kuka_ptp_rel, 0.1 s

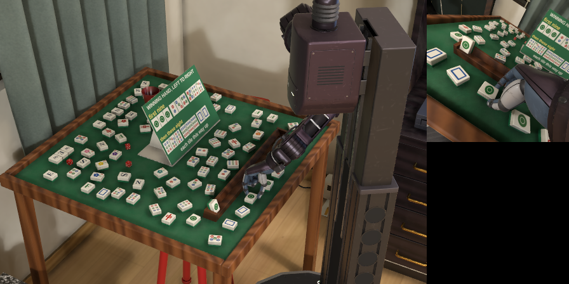R joints -37 20 -36 114 -48 -54 97, 197 -90 21, 14 22 -97, 86 -52 0, 16, tips 13 19 105, 12 56 106, 6 37 62, -8 34 55, -18 33 50. Torso joints 772. Base. Camera 476 1558 1367, -8 -82 -57, -100 10 0

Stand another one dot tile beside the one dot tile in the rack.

PTP_REL {A1 -0.26, A2 0.41, A3 -0.21, A4 1.56, A5 0.45, A6 -1.02, A7 -0.72}
GRIP(0.2)
SET_thumb({thumb_x 0.8, thumb_y 5.4, thumb_z -1.7})
SET_index({index_x 1.0, index_y -4.6, index_z -1.9})
SET_middle({middle_x 0.0, middle_y 0.0, middle_z -1.6})
SET_ring({ring_x 0.0, ring_y 0.0, ring_z -1.0})
